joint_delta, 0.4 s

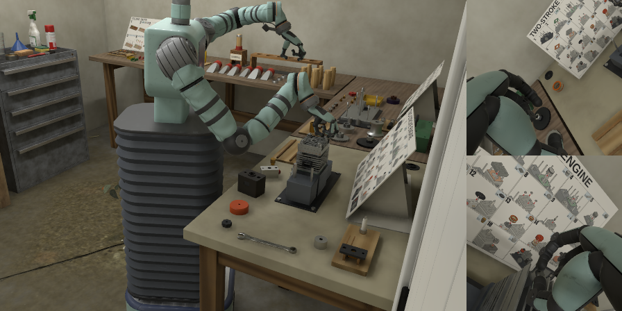R joints 36 9 -22 103 35 -137 107, 514 -149 184, 8 -4 -100, 83 -55 9, 2, tips 14 28 90, 20 48 92, 6 37 58. L joints 65 85 -41 129 106 -82 63, 418 220 365, 0 0 -100, -91 42 0, 25, tips 14 -14 91, 13 -65 92, 5 -37 62. Torso joints 323. Base. Camera 258 -1465 694, -3 91 -41, 100 5 3

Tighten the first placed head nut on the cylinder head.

R500495498496493496507499t503511494i498488492m500500499 L500501501501500501500501t500500500i500500500m500500499 B500500500
